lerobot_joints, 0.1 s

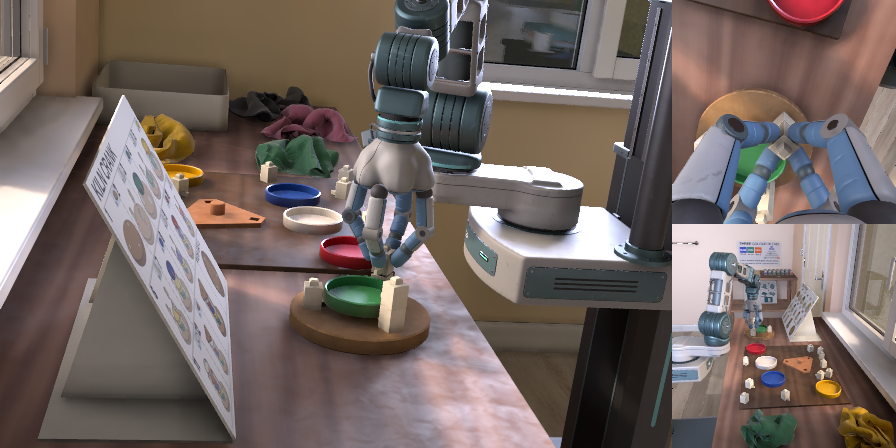R joints 10 -73 13 108 0 59 -83, 385 293 85, 0 0 -100, -84 55 0, 19, tips 0 -19 157, 20 0 157, 0 18 158, -18 0 158. Torso joints 464. Camera 650 1476 509, -15 -94 -31, -99 13 9
{"j1.pos": 9.5, "j2.pos": -72.6, "j3.pos": 13.1, "j4.pos": 107.8, "j5.pos": -0.4, "j6.pos": 59.1, "j7.pos": -83.5, "grip.pos": 12, "thumb_x.pos": 0.0, "thumb_y.pos": -19.3, "thumb_z.pos": 157.2, "index_x.pos": 19.5, "index_y.pos": 0.0, "index_z.pos": 156.8, "middle_x.pos": 0.0, "middle_y.pos": 18.3, "middle_z.pos": 157.6, "ring_x.pos": -18.2, "ring_y.pos": 0.0, "ring_z.pos": 157.6, "t1.pos": 464.2}

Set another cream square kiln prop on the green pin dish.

{"j1.pos": 9.5, "j2.pos": -72.6, "j3.pos": 13.3, "j4.pos": 108.0, "j5.pos": -0.4, "j6.pos": 58.7, "j7.pos": -83.5, "grip.pos": 2, "thumb_x.pos": 0.0, "thumb_y.pos": -11.6, "thumb_z.pos": 153.6, "index_x.pos": 10.4, "index_y.pos": 0.0, "index_z.pos": 152.9, "middle_x.pos": -1.0, "middle_y.pos": 6.3, "middle_z.pos": 151.6, "ring_x.pos": -5.6, "ring_y.pos": 0.0, "ring_z.pos": 151.2, "t1.pos": 464.2}
